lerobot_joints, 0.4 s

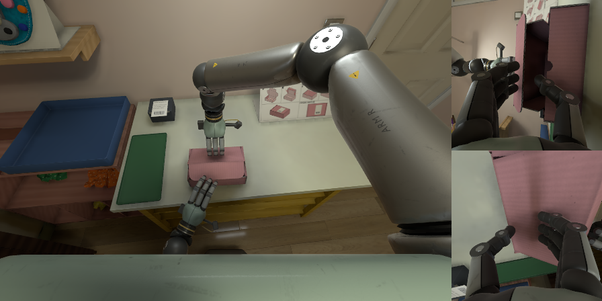R joints 100 -7 -125 68 -61 29 -17, 548 40 129, -12 0 -99, -99 -6 12, 39, tips 0 -29 145, 23 27 146, 0 27 146, -23 28 146. L joints 4 37 -87 102 67 17 19, 400 61 104, 89 -42 19, 22 3 -97, 26, tips 0 23 145, 23 -21 146, 0 -21 146, -23 -22 147. Torso joints 794. Base. Head 0 55. Camera 126 2 710, 57 0 -82, 0 -100 0
{"right_j1.pos": 100.3, "right_j2.pos": -6.6, "right_j3.pos": -124.6, "right_j4.pos": 67.6, "right_j5.pos": -61.5, "right_j6.pos": 29.2, "right_j7.pos": -16.7, "right_grip.pos": 31, "right_thumb_x.pos": 0.0, "right_thumb_y.pos": -29.4, "right_thumb_z.pos": 145.0, "right_index_x.pos": 23.0, "right_index_y.pos": 27.0, "right_index_z.pos": 146.4, "right_middle_x.pos": 0.0, "right_middle_y.pos": 27.2, "right_middle_z.pos": 146.4, "right_ring_x.pos": -23.0, "right_ring_y.pos": 27.5, "right_ring_z.pos": 146.4, "left_j1.pos": 3.8, "left_j2.pos": 37.4, "left_j3.pos": -86.8, "left_j4.pos": 101.6, "left_j5.pos": 67.0, "left_j6.pos": 17.1, "left_j7.pos": 18.8, "left_grip.pos": 20, "left_thumb_x.pos": 0.0, "left_thumb_y.pos": 22.5, "left_thumb_z.pos": 144.9, "left_index_x.pos": 23.0, "left_index_y.pos": -20.7, "left_index_z.pos": 146.4, "left_middle_x.pos": 0.0, "left_middle_y.pos": -20.8, "left_middle_z.pos": 146.4, "left_ring_x.pos": -23.0, "left_ring_y.pos": -21.8, "left_ring_z.pos": 146.6, "t1.pos": 793.9, "forward.pos": 0.0, "left.pos": 0.0, "turn_left.pos": 0.0, "pan.pos": -0.1, "tilt.pos": 55.0}

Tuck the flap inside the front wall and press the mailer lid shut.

{"right_j1.pos": 100.1, "right_j2.pos": -6.6, "right_j3.pos": -124.7, "right_j4.pos": 67.6, "right_j5.pos": -61.4, "right_j6.pos": 29.1, "right_j7.pos": -16.7, "right_grip.pos": 32, "right_thumb_x.pos": 0.0, "right_thumb_y.pos": -29.2, "right_thumb_z.pos": 144.9, "right_index_x.pos": 23.0, "right_index_y.pos": 29.0, "right_index_z.pos": 147.3, "right_middle_x.pos": 0.0, "right_middle_y.pos": 27.5, "right_middle_z.pos": 146.6, "right_ring_x.pos": -23.0, "right_ring_y.pos": 28.2, "right_ring_z.pos": 146.0, "left_j1.pos": 4.8, "left_j2.pos": 44.5, "left_j3.pos": -88.7, "left_j4.pos": 117.8, "left_j5.pos": 60.6, "left_j6.pos": 5.3, "left_j7.pos": 13.6, "left_grip.pos": 21, "left_thumb_x.pos": 0.0, "left_thumb_y.pos": 22.9, "left_thumb_z.pos": 145.1, "left_index_x.pos": 23.0, "left_index_y.pos": -20.5, "left_index_z.pos": 146.4, "left_middle_x.pos": 0.0, "left_middle_y.pos": -21.0, "left_middle_z.pos": 146.3, "left_ring_x.pos": -23.0, "left_ring_y.pos": -21.4, "left_ring_z.pos": 146.7, "t1.pos": 793.8, "forward.pos": 0.0, "left.pos": 0.0, "turn_left.pos": 0.0, "pan.pos": -0.2, "tilt.pos": 55.0}
